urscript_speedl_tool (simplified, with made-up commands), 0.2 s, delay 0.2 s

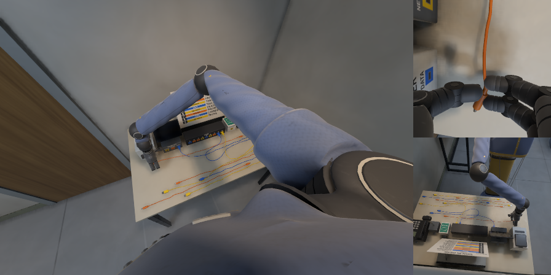R -371 891 453, -8 100 3, 47 6 -88, 0, tips 0 -11 157, 15 12 158, -15 12 159. Base. Camera 938, 0 79 61, 100 0 0

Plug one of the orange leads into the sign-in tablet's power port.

speedl(in_tool([0.005, 0.019, 0.091, 0.00, 0.00, 0.00]), a=5)
rq_move(255)
set_thumb([0.000, 0.000, 0.000])
set_index([0.000, 0.000, 0.000])
set_middle([0.000, 0.000, 0.000])
set_base([0.000, 0.000, 0.00])
